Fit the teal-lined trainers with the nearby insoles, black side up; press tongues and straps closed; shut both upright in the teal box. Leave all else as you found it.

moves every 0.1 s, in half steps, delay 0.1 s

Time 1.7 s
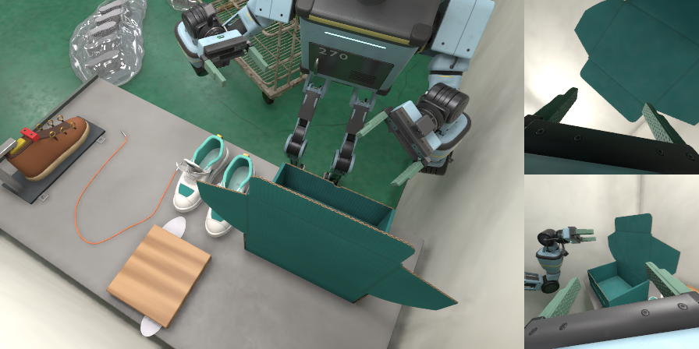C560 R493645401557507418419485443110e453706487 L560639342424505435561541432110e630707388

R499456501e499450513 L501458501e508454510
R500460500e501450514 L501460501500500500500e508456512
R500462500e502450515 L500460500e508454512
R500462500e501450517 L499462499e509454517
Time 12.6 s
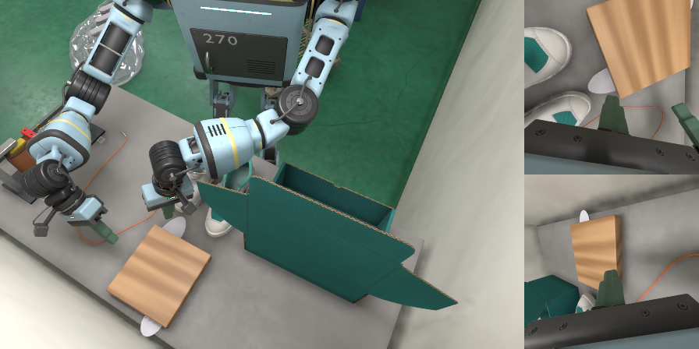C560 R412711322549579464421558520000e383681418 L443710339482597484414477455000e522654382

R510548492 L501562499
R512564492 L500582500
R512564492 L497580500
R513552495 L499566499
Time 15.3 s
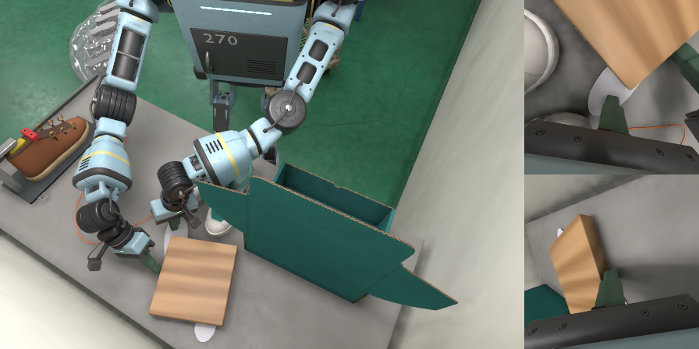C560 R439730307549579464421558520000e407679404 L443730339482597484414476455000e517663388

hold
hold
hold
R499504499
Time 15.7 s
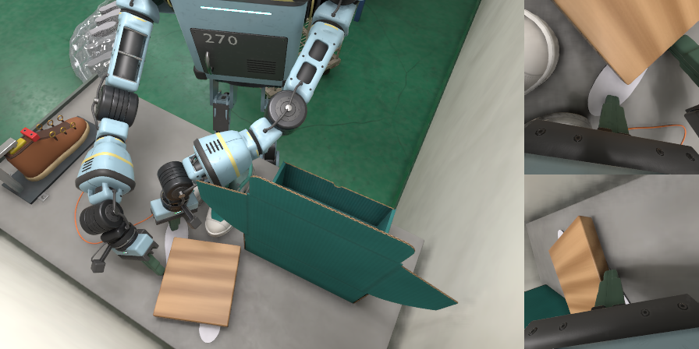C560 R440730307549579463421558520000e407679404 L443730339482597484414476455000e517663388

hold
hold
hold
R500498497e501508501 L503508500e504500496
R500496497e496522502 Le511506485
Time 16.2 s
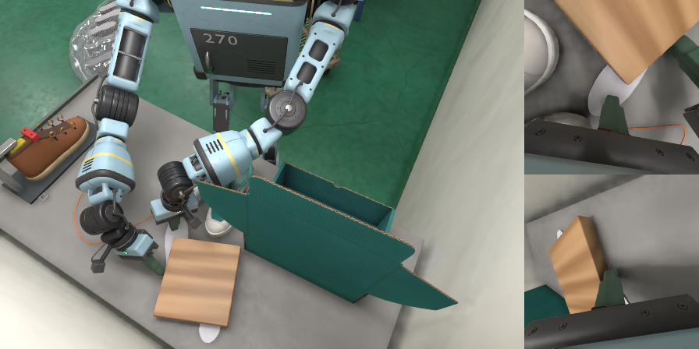C560 R439730307549579463421558520000e407679404 L443730339482597484414476455000e517663387

R500498500e485536502 Le516518479
R499500499e480542501 Le519526476
R499500499e482540499 L503510500e517528478
R501500499e487532499 L501512501e512524484
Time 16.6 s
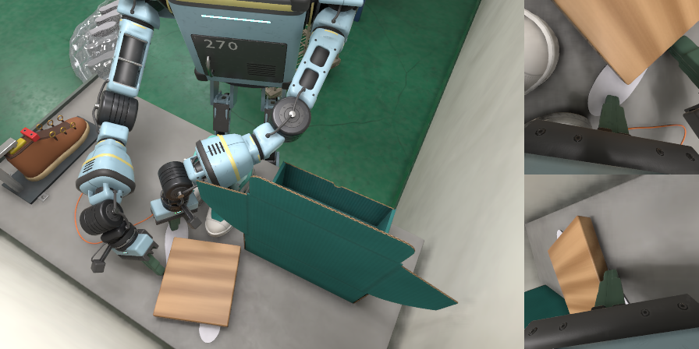C560 R439730307549579463421558520000e404687404 L443730339482597484414476455000e521667382

R499500499e492518500 L501514501e505516491
R499500499
hold
hold
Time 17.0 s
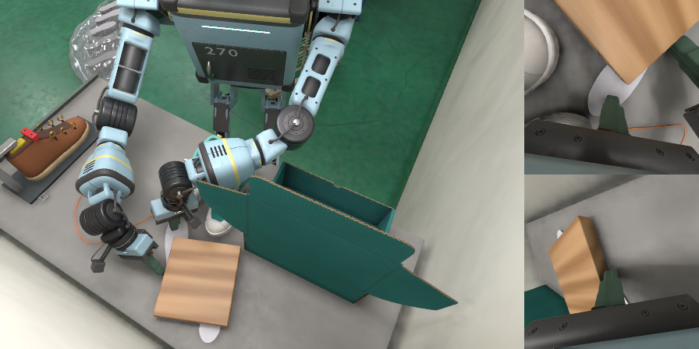C560 R439730307549579463421558520000e402690404 L443730339482597483414476455000e522669381

hold
hold
R496488499497496500500
R494470497496492502500
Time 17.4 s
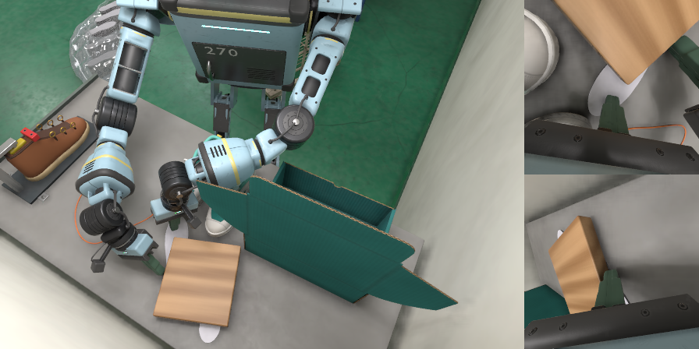C560 R439730307549579463421558520000e402689404 L443730339482597484414476455000e522669381

R509458487490486505500
R533460476488480508500 L503512500
R553482478488476508500
R560502484486476506500 L501510501
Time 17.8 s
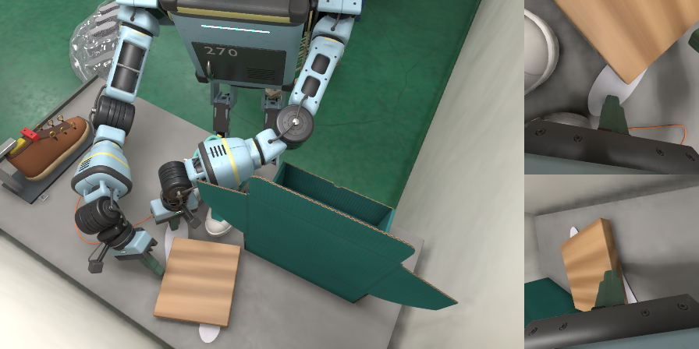C560 R444721304551578463417556505000e405684399 L443730339482597484414476455000e522669381

R542520492485476508500
R515526498488480508500
R496518499492492503500 L499508501
R485516502499504501500 L497508503500502497500
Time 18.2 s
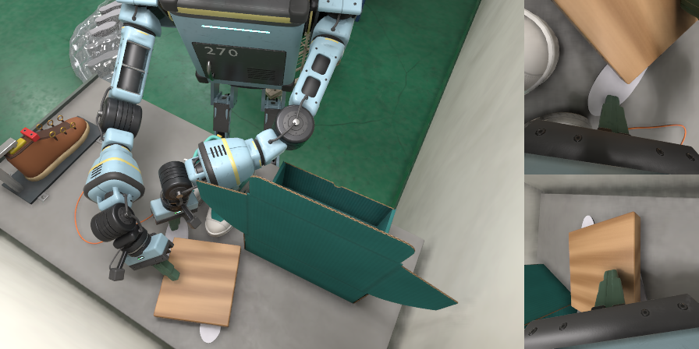C560 R451723303553577464415552486000e408684398 L443730339482597483414476455000e522668381

R469516504501512501500 L493508505498506496500
R458516505503518500500 L489508506495512493500
R451516507503522500500 L488508508494522489500
R452516508503522503500 L488508508491528483500
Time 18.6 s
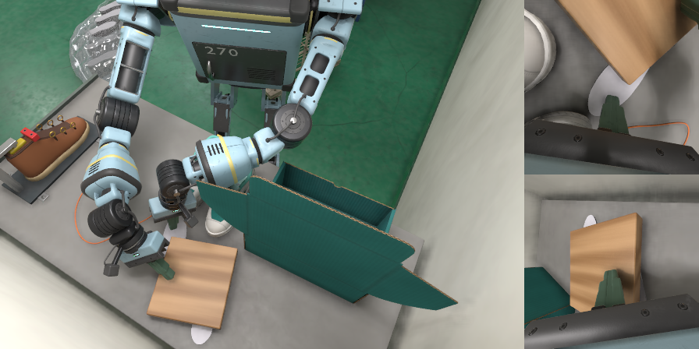C560 R445723303550576458415552494000e403688402 L441730340484597482410478462000e519668382

R454516509503520503500 L489508506488534481500
R458516511504518501500 L489508506485536481500
R466516507504514501500 L492508503488532484500
R476516505504510501500 L496508502491524486500
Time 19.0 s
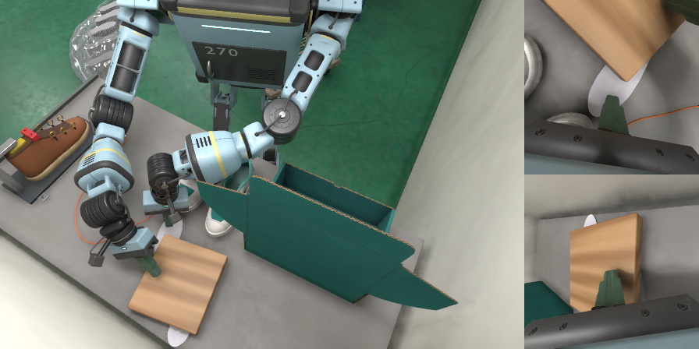C560 R437723305543576452415552506000e398690406 L439730341492597476402488487000e513666384

R485516505
L500508497500504497500
hold
hold
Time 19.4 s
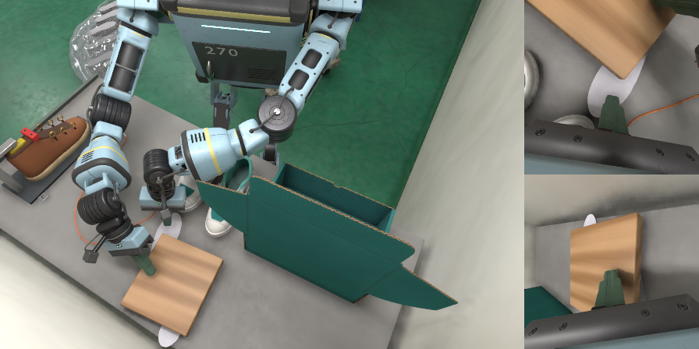C560 R435723305542576451415552508000e397691407 L438730342494596474400493496000e512665385

R497504503491474510540 L501500499496508496528
R496492504480448519540e490488496 L503492497494514492500
R483490506474440522540e488484495 L501486496492518490500
R475496507473438521534 L499484499494518492500
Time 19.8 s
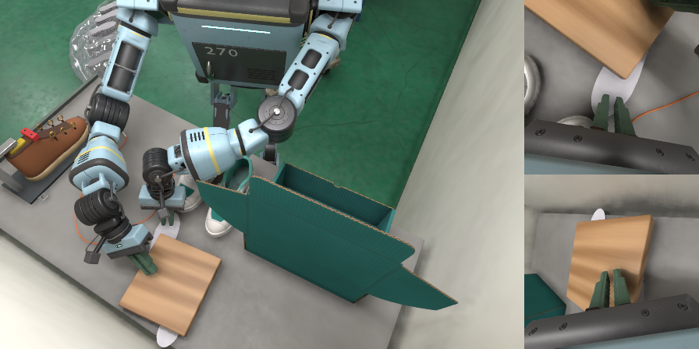C560 R435722306547575454412544482023e395689406 L439729341496596471400497503025e512664384

R472502510474436520500 L500492500497510494500
R471506511474436520500 L501502501
R468504509471438520500 L500508500
R468502509471438520500 L500510500500500500500
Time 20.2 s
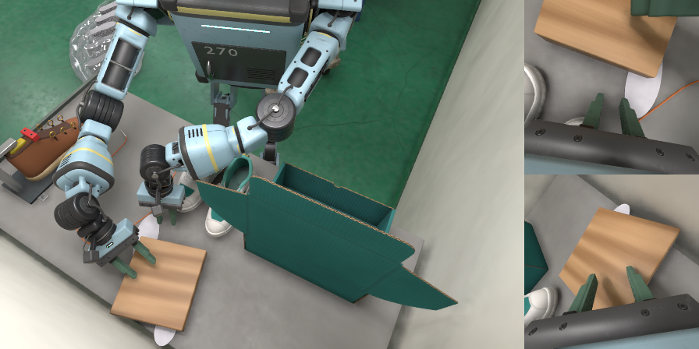C560 R429722308556575464427523435050e393684404 L439728341497595469400500509028e512663384

R472506510474440520500 L500512500
R479512508477446517500 L500512500
R489536503485466511500 L500514500
R497552500493486505500 L500516500
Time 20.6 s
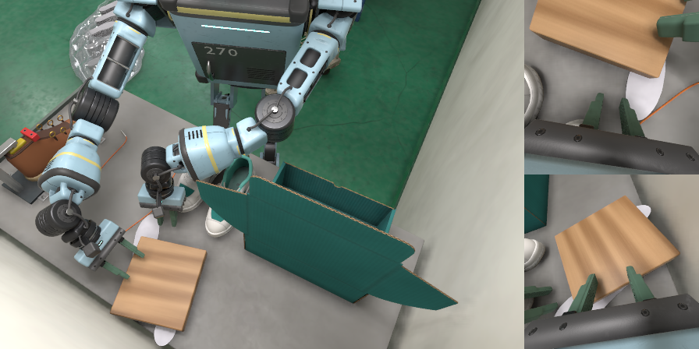C560 R423724309560576475459502409050e394678400 L439730341497595469400500509028e511665385

R500550503 L499512501
R500552503
hold
hold
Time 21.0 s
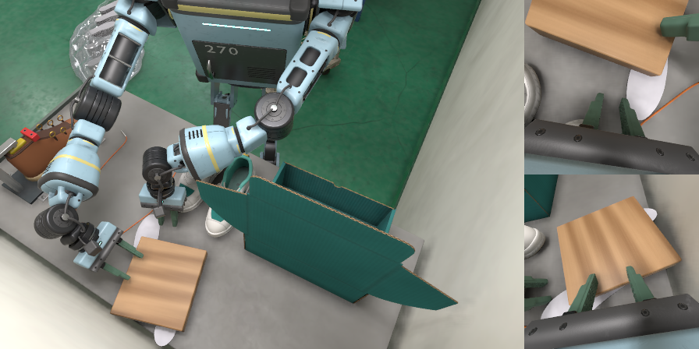C560 R423724309562574475462500407049e395677399 L439731342497595469400500509028e511665386

R500536503 L498492496
R500522503 L498478496
R504518504503504508500 L498478493
R509518505503506506500
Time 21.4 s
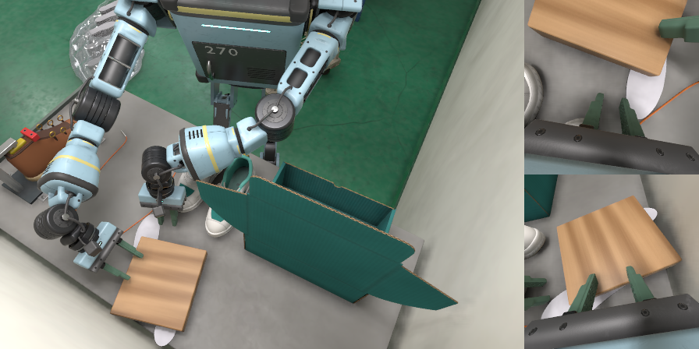C560 R423724309561575475462500408049e394678400 L439728341497595469400500509028e512664384

R513518506503508503500
R517518508501510501500
R522518509501512501500
R523518510503512503500
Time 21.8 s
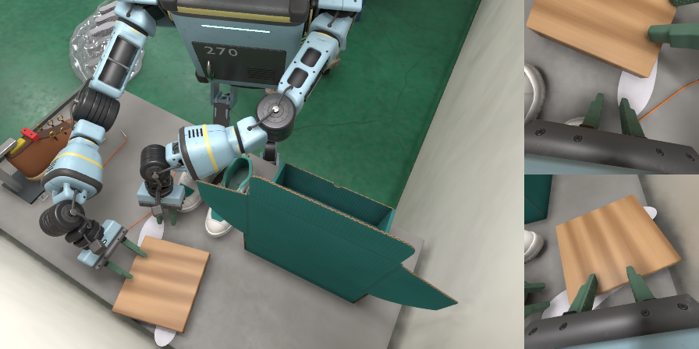C560 R426724310559576472457500410049e393681402 L439728341497595469400500509028e512664384

R523518510503512503500
R523518510501512501500
R520518510501512501500e502528518
R516518509501508501500
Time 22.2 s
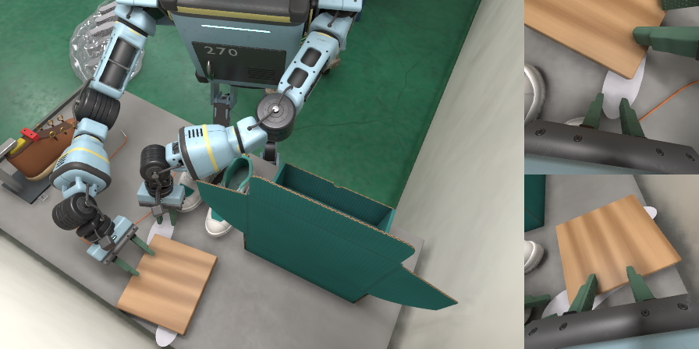C560 R430724311555576466448499415049e391686407 L439728341497595469400500509028e512664384

R510518507501504501500
R504518504
hold
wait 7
Le502514504
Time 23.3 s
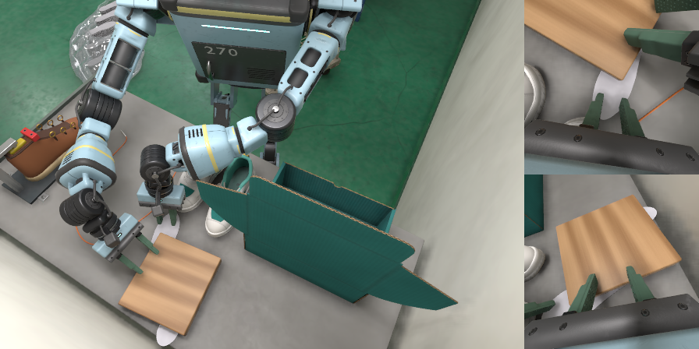C560 R432724312555576464446499416049e391687408 L439728341497595469400500509028e512664384

R503512503 L500504497
R503496503503500503500 L500512497
R496480502501496501500 L500516494
R471478496495484493500 L500516497
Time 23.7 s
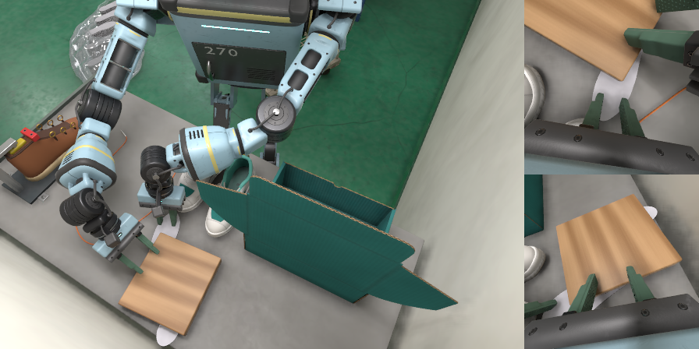C560 R432723312554577465446500416050e390687407 L439729341497595470400500509028e511666385

R446492491494474486500 L499514501
R442512493494472486500 L499516501
R467530494494482492500
R490546499
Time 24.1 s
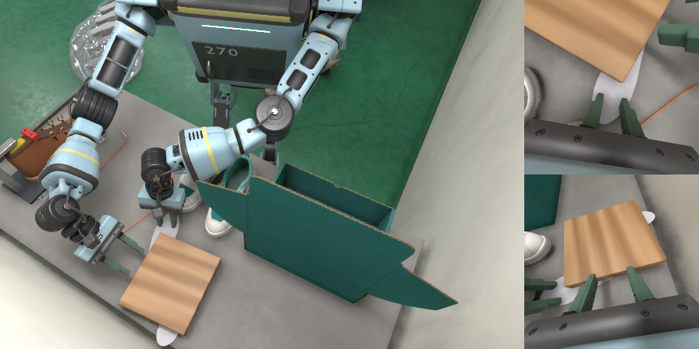C560 R422722311566570473462500408050e392681403 L438730341497595469400500509028e510666386

R503542497
R512530492
R525516487
R536506484
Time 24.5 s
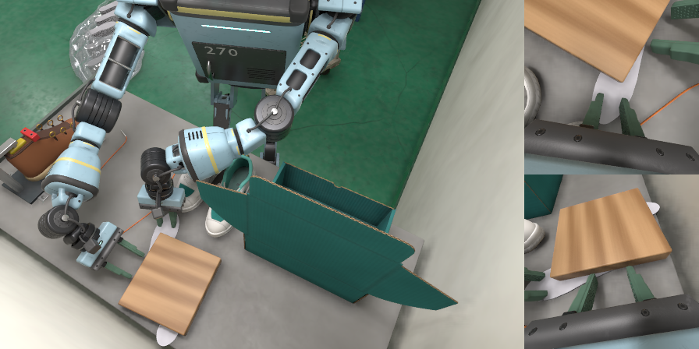C560 R424730310567570473463500407050e396681401 L438730341497595469400500509028e510666386

R542502481
R546502479
R546502479
R540502483
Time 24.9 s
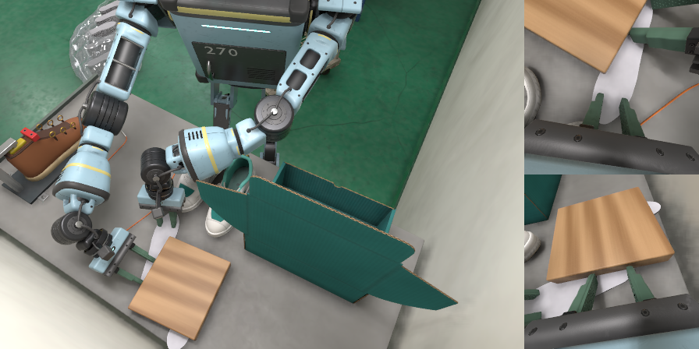C560 R433730307566570473463500407050e403679397 L438730341497595469400500509028e510666386

R532502486
R521500489
hold
hold
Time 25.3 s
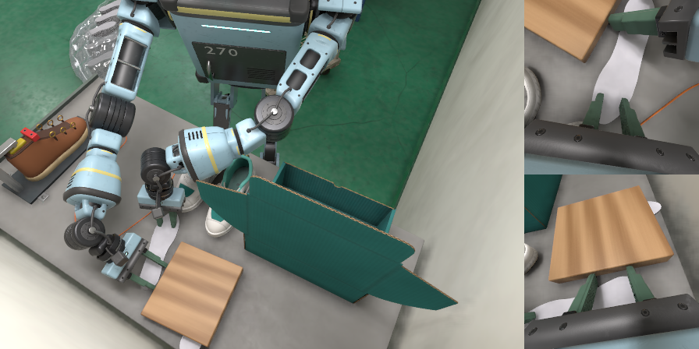C560 R439730304566570473463500407050e407676394 L438730341497595469400500509028e510666386

hold
R494490500501500499518 L503490503
R489478503 L502462504
R487470505 L500424500
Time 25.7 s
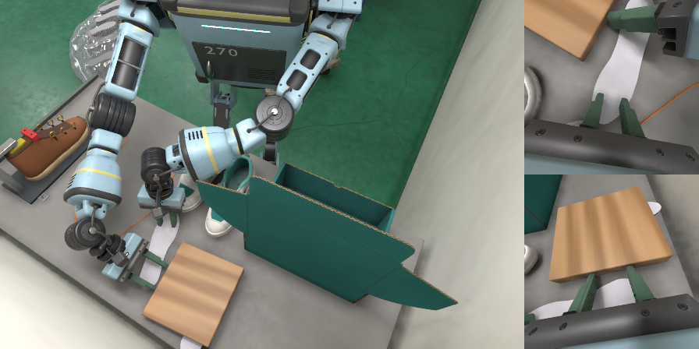C560 R439729304567570473463500407050e406677395 L439730341497595469400500509028e511666386

R488472508501504501500 L500402503501500501500
R492480512513518501500 L504396504509496505500
R495490514524532500500 L505396507519490509500
R498492514527540500500e477526525 L508396510528484514500
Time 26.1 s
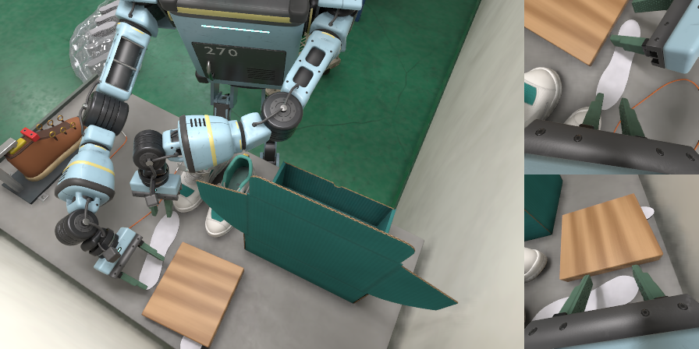C560 R436723306563572472454506411068e398680399 L439707342495596473400497507028e515656381

R498490514528542501500 L509396511536478520500
R499492516530544503500 L510396512542476522500
R497494516529544504500 L509396514542476522500
R497498516527542506500 L509396514542476522500
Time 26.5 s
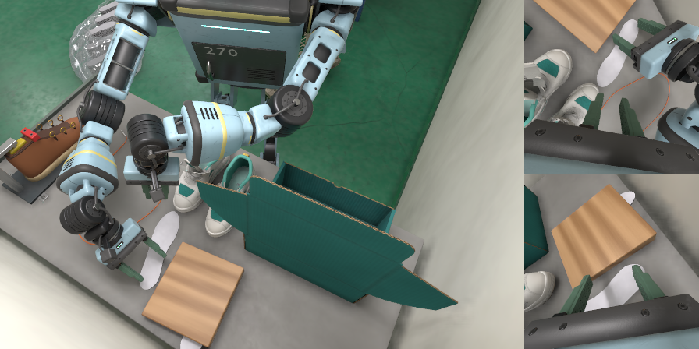C560 R436721309552579468428520434068e394683403 L441684344483598499402483488028e517648378

R495500514526542510500 L508392512544476523500e510454492
R495500514526542513500 L509392511544476523500e515446492
R495502514526540516500 L509390511542476522500e515450495
R497502516525540517500 L509390511542476522500e510458495
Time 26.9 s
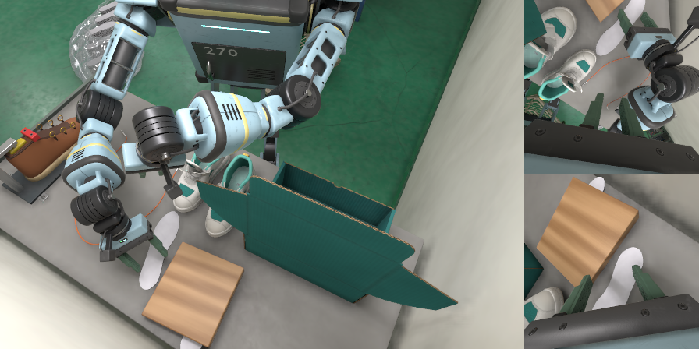C560 R435720312535589470410523464068e395682402 L443660347464590524411474463028e520637377

R495504517526540519500 L508390510544476523500
R494502516525540520500 L506388508544476523500
R494502516524540522500 L509388508544476523500
R494504519524540522500 L510388507542476522500
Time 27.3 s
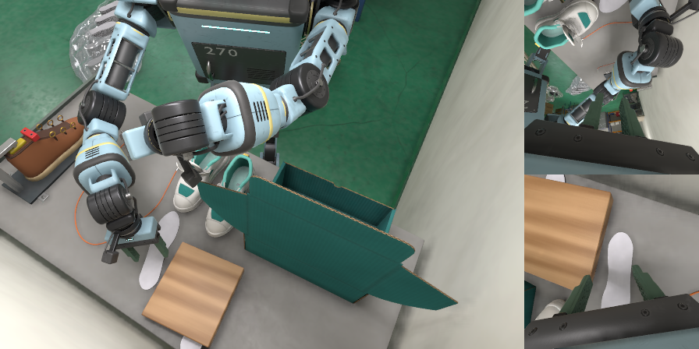C560 R433721315516596478401514493068e398679399 L444638349446574541422475442028e522631377

R495502517524538519500 L509394505541478521500
R498502511515524511500 L503434503526486513500
R499500504506508505500 L500478500
hold
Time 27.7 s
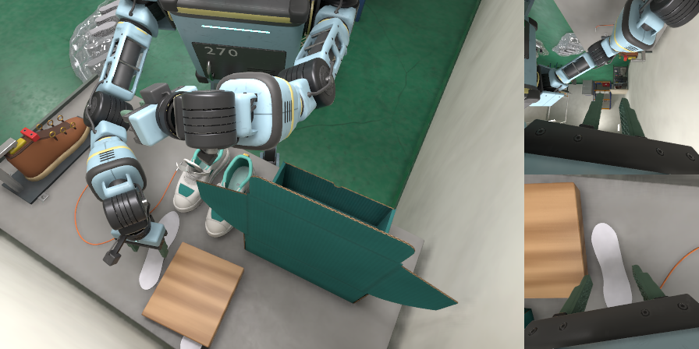C560 R432721319498600491402500520068e405675394 L446617350430552548436483425028e525628376

hold
hold
hold
R503500500
hold
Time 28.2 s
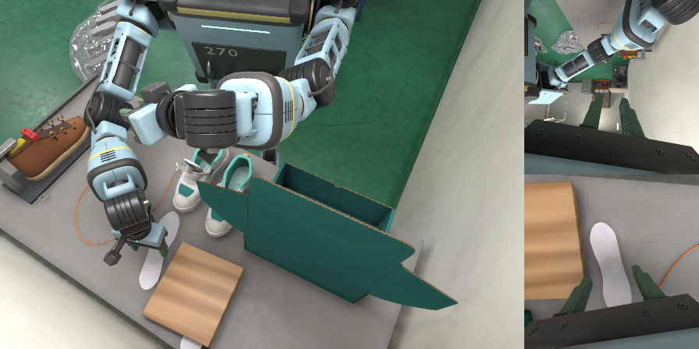C560 R432721319498600492402499520068e405675394 L446617350430552548436483425028e525628376

hold
hold
R497524503508500497500
R497548506517498496500
R499556504514498496500
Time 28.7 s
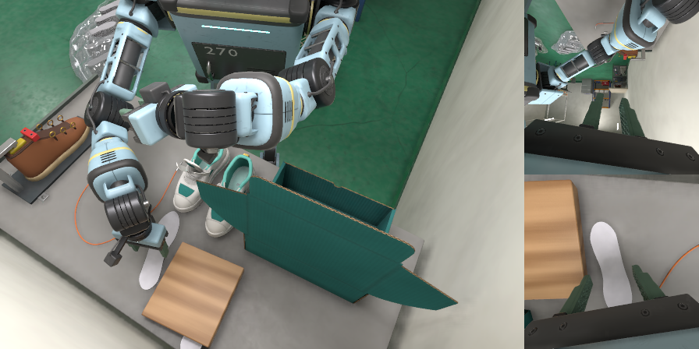C560 R432724319499600496402500520068e408675393 L446617350430552548436483425028e525628376

R499548499
R499538499
R500526500
R500518500
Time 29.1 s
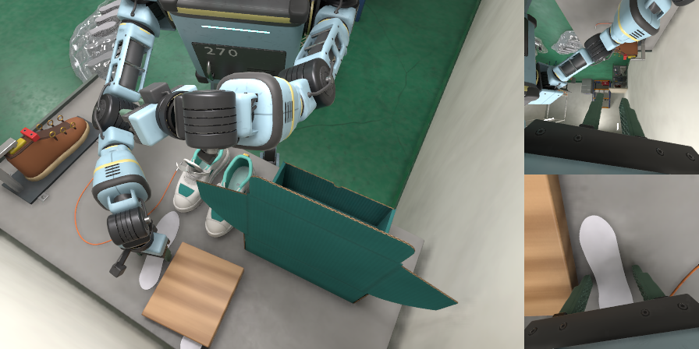C560 R432733319500600500402500519068e410675393 L446617350430552548436483425028e525628376

hold
R500518500
hold
R500516500500500497464 L500500497500500500540
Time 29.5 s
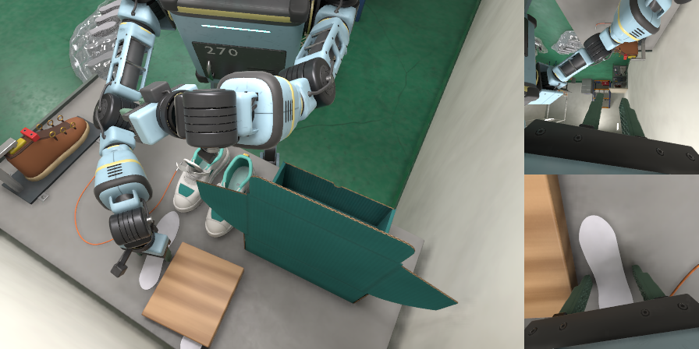C560 R432733319498600501402498519068e411675393 L446617350430552548436483425028e525628376

R500512500 L500500497500500500540
R500502500 L498500496500500500540
R499478499498500496500 L497502497500500500528
R501448499496498496500e483496504 L496502502
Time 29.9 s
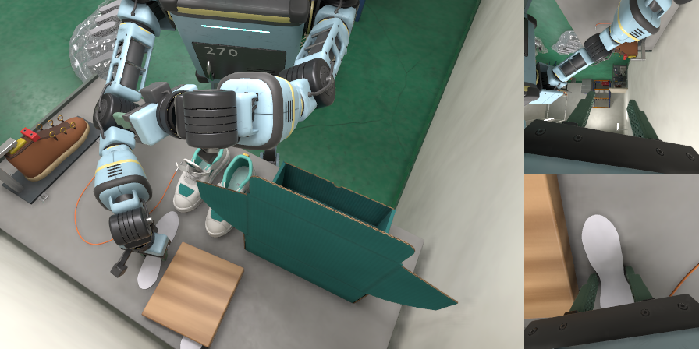C560 R432732319499600501402499519035e410675393 L446617350430552548436483425069e525628376

R498418511491496498500e464500510 L496502504
R496404526489494498500e447502517 L496502504
R493398531487492496500e437490516 L497504503
R494398533487492496500e434476513 L496502502
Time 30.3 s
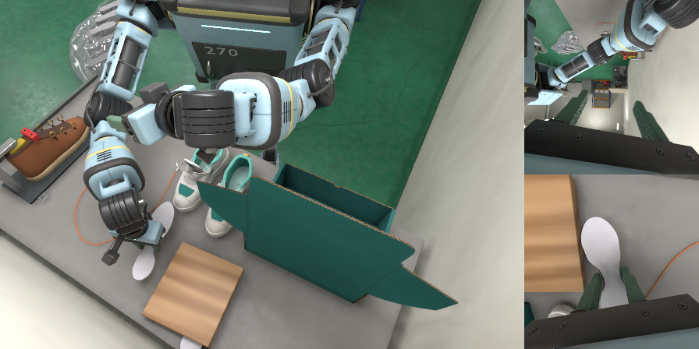C560 R431714322501600493401502516034e399674396 L445618351430552548436483425076e525629376

R497404533484490497500e431468516 L497504500
R499412531478486494500e429464519 L497504503
R497420530473482491500e428468529 L497502503
R497426530468480490500 L496502502
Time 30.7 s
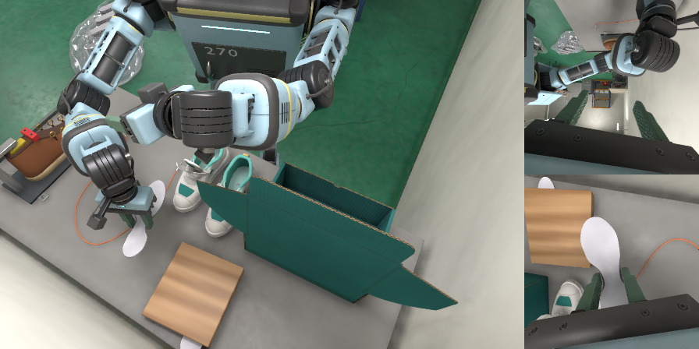C560 R431694329506598479400507506034e384668400 L445618351430552548436483425076e524630376

R499430528463478490500 L494502503
R501438528461476489500
R501440525458474489500 L497504503
R501440525456474489500 L497502503
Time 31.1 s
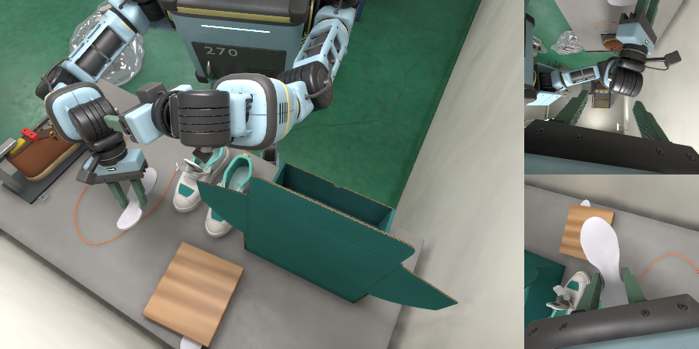C560 R431679335519587454402514486034e371668410 L444619351430552548436483425076e524630376

R501442528454472488500e455524562 L496504502
R501444528453470487500 L496502502
R501446528451470488500 L496504502
R500444530450472487500 L497502503
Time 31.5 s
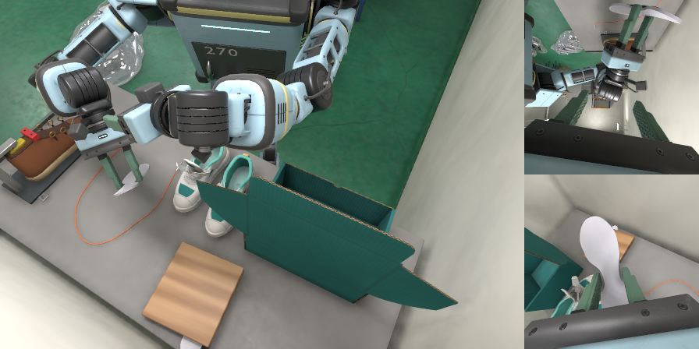C560 R431667341538564433409513460034e362673425 L443619352430552548436483425076e524631376

R500442533450472487500 L497502503
R502442534450470487500 L497502503
R502442534450470487500 L497504503
R503444535450470487500 L496504502
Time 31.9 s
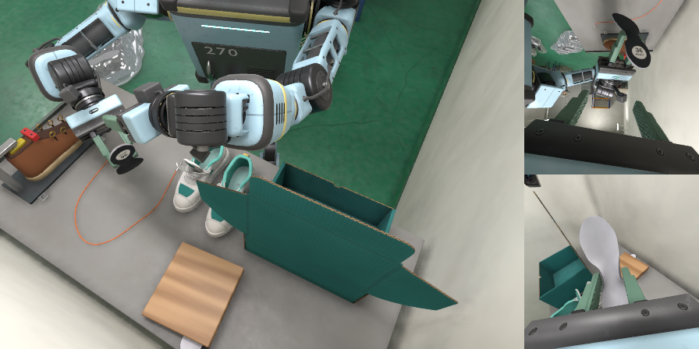C560 R431654348559532426421501438034e354674441 L442620353430552548436483425076e524631376

R502444537451470488500 L496502502
R499446534454474488500e502526534 L496502502
R498464520470484492500
R499488507 L500502500
